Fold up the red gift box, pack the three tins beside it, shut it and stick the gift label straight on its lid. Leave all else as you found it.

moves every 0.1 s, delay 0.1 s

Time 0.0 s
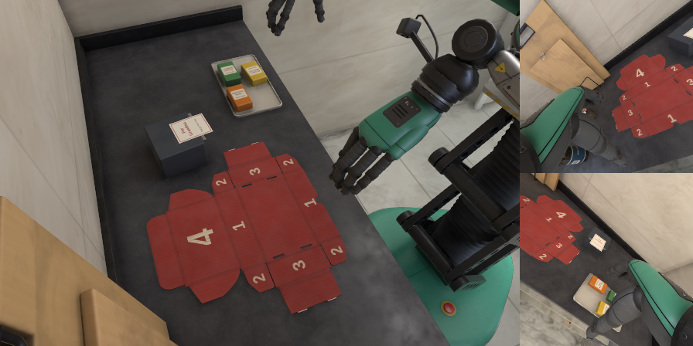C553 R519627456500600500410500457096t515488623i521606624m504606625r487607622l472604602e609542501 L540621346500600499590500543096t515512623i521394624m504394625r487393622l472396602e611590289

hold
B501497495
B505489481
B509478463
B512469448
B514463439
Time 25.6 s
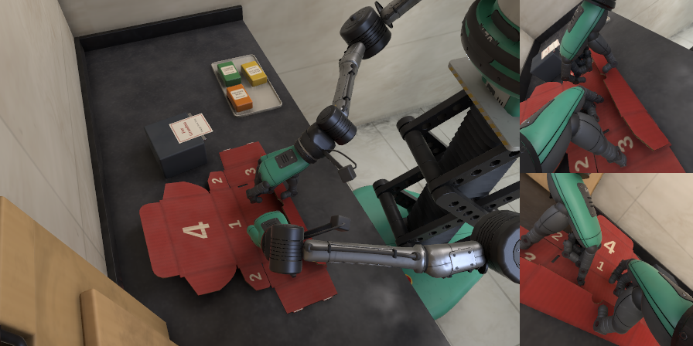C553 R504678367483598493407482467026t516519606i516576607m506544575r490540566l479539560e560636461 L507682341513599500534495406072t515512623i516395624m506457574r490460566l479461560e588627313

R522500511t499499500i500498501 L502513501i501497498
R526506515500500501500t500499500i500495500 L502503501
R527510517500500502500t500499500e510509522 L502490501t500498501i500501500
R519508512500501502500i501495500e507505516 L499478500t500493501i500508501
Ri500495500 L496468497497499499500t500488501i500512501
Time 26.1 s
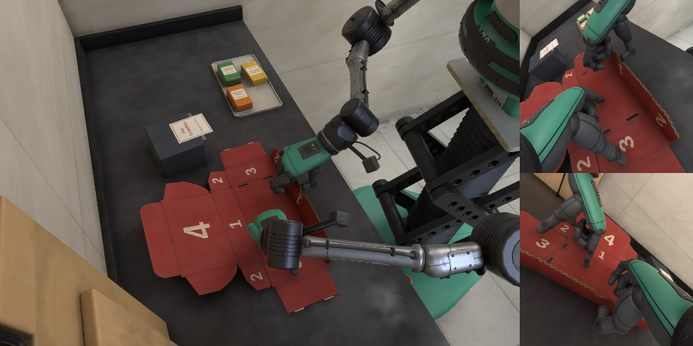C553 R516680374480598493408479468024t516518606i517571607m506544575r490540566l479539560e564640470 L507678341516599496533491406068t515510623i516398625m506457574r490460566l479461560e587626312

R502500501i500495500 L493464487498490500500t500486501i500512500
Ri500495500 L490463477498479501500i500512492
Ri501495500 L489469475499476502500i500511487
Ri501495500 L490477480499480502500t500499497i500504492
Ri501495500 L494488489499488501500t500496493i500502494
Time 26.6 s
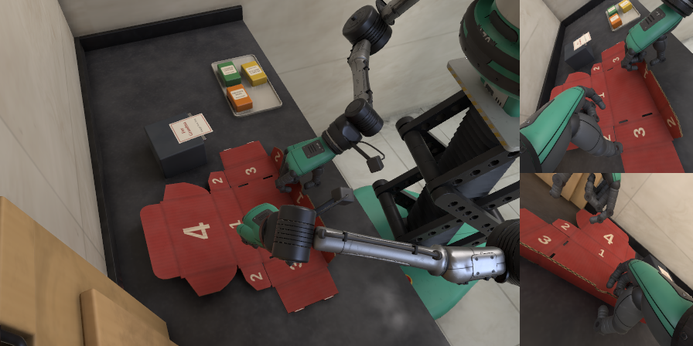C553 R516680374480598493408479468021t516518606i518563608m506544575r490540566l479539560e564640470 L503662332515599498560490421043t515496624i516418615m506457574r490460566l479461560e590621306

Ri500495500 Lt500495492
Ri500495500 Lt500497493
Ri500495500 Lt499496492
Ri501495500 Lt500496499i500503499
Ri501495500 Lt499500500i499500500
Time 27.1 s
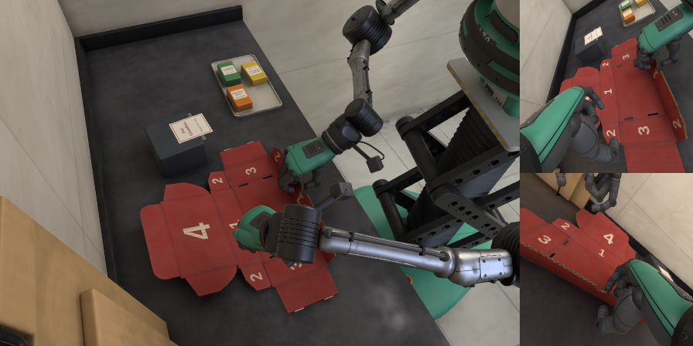C553 R516680374480598493408479468017t516518606i519556608m506544575r490540566l479539560e564640470 L502660331514599498563490423035t515488614i516419612m506457574r490460566l479461560e591620305

Ri501495499 Lt500499497
Rt501503500i500498499m500500499r500500499l500500499 Lt500500497
Rt501501500i500499500m500500499 Lt500499497
Rt501504500i500499500m500499500 L500500500t500500499
R501500500t501504500m500500501l501500500
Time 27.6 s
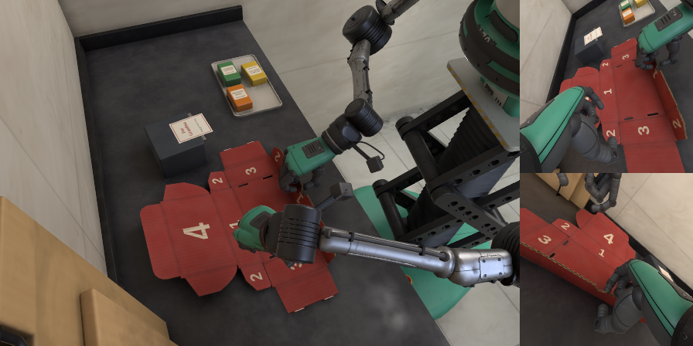C553 R516680374480598493408479468013t517520606i519552608m506544574r490540566l478539559e564640470 L502661331514599498563490423035t515488612i515419612m506457574r490460566l479461560e590620305

R502500500t500504500r500500501
Rt501505500i500499500
Rt501505500
R500500501t501505500
Rt500505500
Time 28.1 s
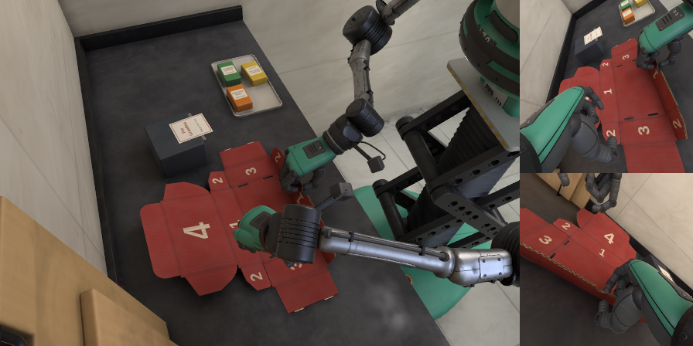C553 R517680374480598493408479468005t518528606i519551608m506544575r491540566l479539559e564640470 L502661331514599498563490423035t515488611i515419612m506457574r490460566l479461560e590620305

Rt500505500
Rt500505500
Rt500505500
Rt500505500
Rt500506500
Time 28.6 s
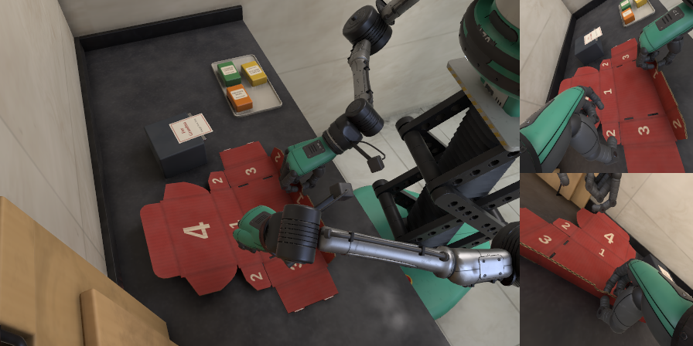C553 R517680374480598493408479468000t518535607i519551608m506544575r491540566l479539559e564640470 L502661331514599498563490423035t515488611i515419612m506457574r490460566l479461560e590620305

Rt500504498i501496498m500500499r500500499
Rt501508495i502491494m500500497r500500497l500500498
R503500501t501511492i502487491
R509500503m500500497r500500497l500500497
R517500506500501500500t502513493i503488492m500500497r500500497
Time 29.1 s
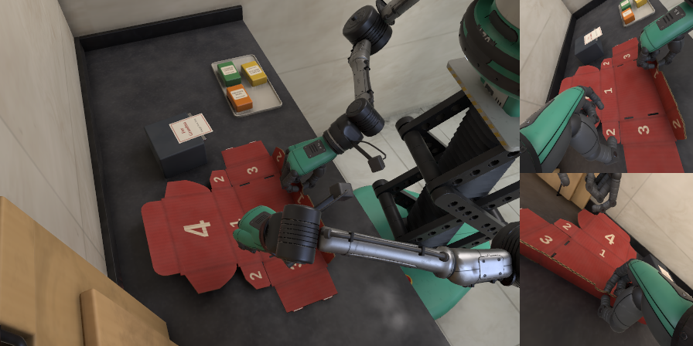C553 R518680375480598493408479468000t518536606i520550607m506544572r491540563l479539557e565641471 L502661331514599498563490423035t515488611i515419612m506457574r490460566l479461560e590620305

R523500508500502500500t501513493m500500497l501500498
R524500508500503500500m500500497r499500497l501501498
R520500507
R513500505t500506497i501494496r500500499l500500499 L500500502500495500500
Rt500499500i500499500m500500501r501500501l500499501 L499502505499487500500
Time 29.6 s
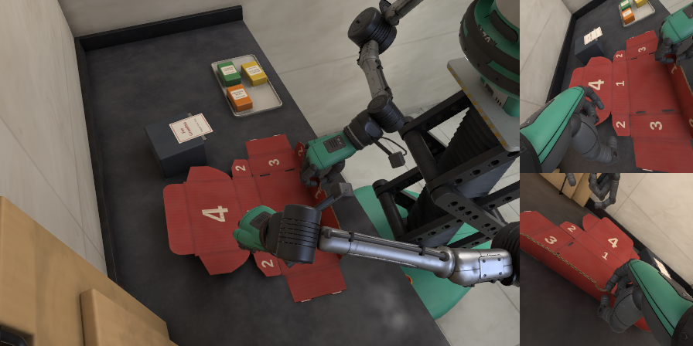C553 R529680378480598494407479471000t518536606i519550608m506544568r490540560l479540554e569644475 L502661331514599499565490425035t515488611i515419612m506457574r490460566l479461560e591621305

Ri500501500 L497504508498477500500
Rt500498500i500502500 L493505509497468500500
Rt500498500i500503500m500500501 L484505504496463498500
Rt500497500i499503501 L471504496496462496500
R500497500t499492500i498512500m500500502r499500502l500500502 L461503489496462495500
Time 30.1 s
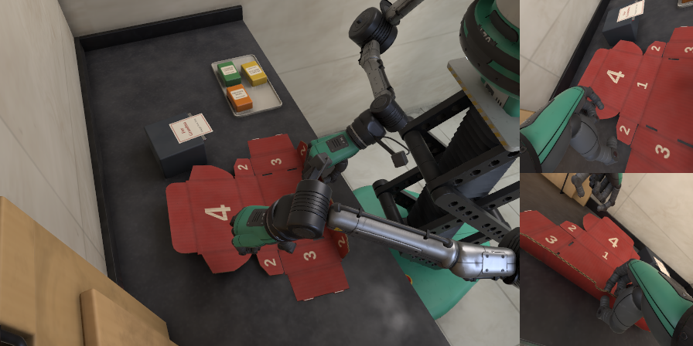C553 R529680378480598494407479471001t518533606i519553608m506544570r491540561l479539555e569644475 L495663333517599502595484472035t515488611i515419612m506457574r490460566l479461560e591623307

R501491501t499488500i498516500m500500502l500500503e496497500 L457503486495461494500
R502489501500500499500t498485501i498519499m500499503r499500502e495496501 L460502486495465495500
R501493500499499497500t497485508i498518502m500500502r500500502l500500502 L467502489496472496500
R499497499498498496500t498485514i498518511m500500502r500500502 L478501493498482497500
R497498499497497495500t499482516i499514517r500500502l500500501 L490500497499491499500
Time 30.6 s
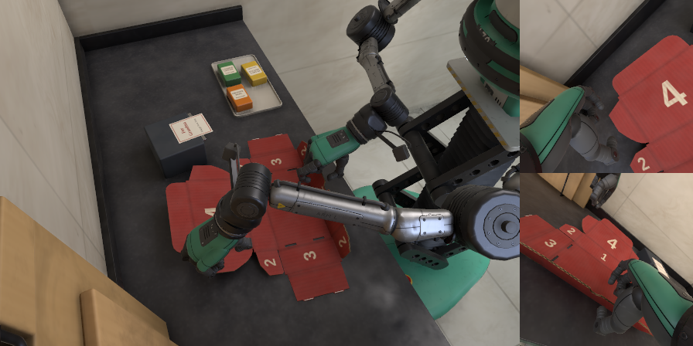C553 R529677378483598492406482470035t515512615i516580612m506544573r490540564l479539559e568642475 L477664327523597507593475526035t515488611i515419612m506457574r490460566l479461560e573617321

R496498499497497494500t502481510i499515513
R496498498497496494500t502484503i500513506
R495497499497496494500t500490499i500512501
R495497499496497494500t498494499i500510499
R495496500496497494500
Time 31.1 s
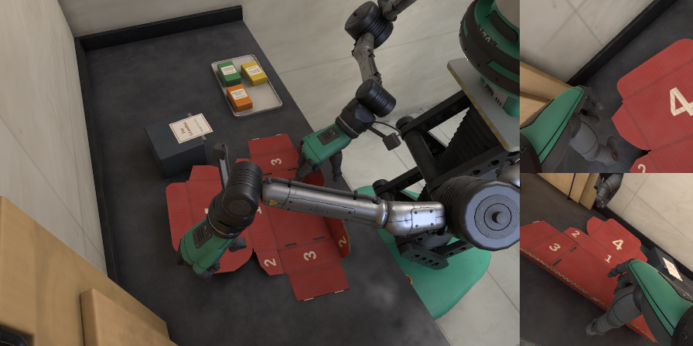C553 R527676377495599486407490465069t516490624i515603625m506544574r490540566l479539559e566641478 L476664327523597507593476529035t515488611i515419612m506457574r490460566l479461560e573616321

R495495500497496494500
R495494500497496494500t500499500
R495494501497497494500
R495494502497497494500
R495495501496497495500
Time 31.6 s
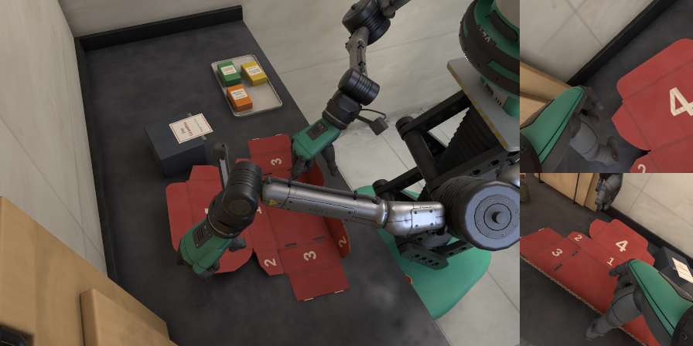C553 R525673377507598480409498459071t515488623i515603624m506544574r490540566l479539559e565639480 L476664327523597507593476529035t515488611i515419612m506457574r490460566l479461560e573616321

R496497502496497495500
R497500503497498496500
R498503504497499497500
R499506503496499497500
R499508503496499497500
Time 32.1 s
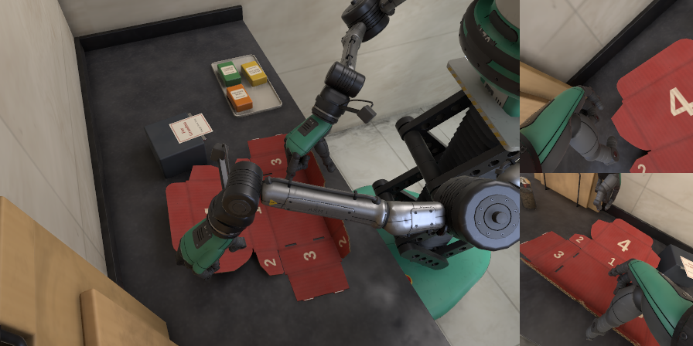C553 R524673379514596474410502456071t515488623i515603624m506544574r490540566l479539559e565638483 L476664327523597507593476529035t515488611i515419612m506457574r490460566l479461560e573616321

R499509503497499497500
R499510503497499498500
R500510503497499498500
R500510503497500498500
R501510502498500498500
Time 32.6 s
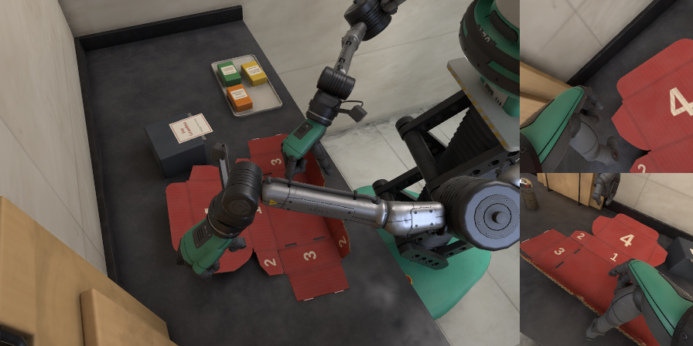C553 R523679380519593469411503455071t515488623i515603624m506544574r490540566l479539559e567639486 L476664327523597507593476529035t515488611i515419612m506457574r490460566l479461560e573616321

R502510502
R503511502
R503511502
R503511501
R503510501i500502499e501500502
